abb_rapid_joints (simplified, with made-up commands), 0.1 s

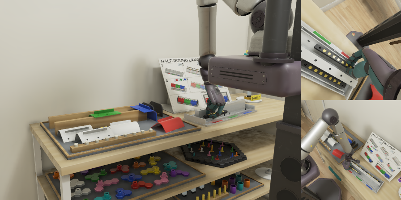R joints 4 58 -15 109 18 27 140, 407 -128 40, 40 7 -91, -90 -15 -41, 9, tips 15 34 125, 24 59 125, 7 58 124, -10 43 56, -22 42 51. Torso joints 770. Base. Camera -451 745 369, 82 -53 -22, -54 -84 1
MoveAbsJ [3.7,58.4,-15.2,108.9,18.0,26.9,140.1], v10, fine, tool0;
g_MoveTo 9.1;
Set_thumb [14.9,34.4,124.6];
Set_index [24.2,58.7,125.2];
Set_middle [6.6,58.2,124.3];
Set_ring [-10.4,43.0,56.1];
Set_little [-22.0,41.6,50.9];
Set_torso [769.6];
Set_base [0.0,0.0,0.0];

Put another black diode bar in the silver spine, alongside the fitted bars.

MoveAbsJ [3.9,58.8,-15.1,108.2,18.3,27.9,140.7], v30, fine, tool0;
g_MoveTo 0.0;
Set_thumb [16.5,51.6,119.2];
Set_index [22.7,50.9,122.3];
Set_middle [5.8,49.2,119.8];
Set_ring [-10.7,42.5,55.7];
Set_little [-21.6,41.6,50.8];
Set_base [0.0,0.1,0.0];
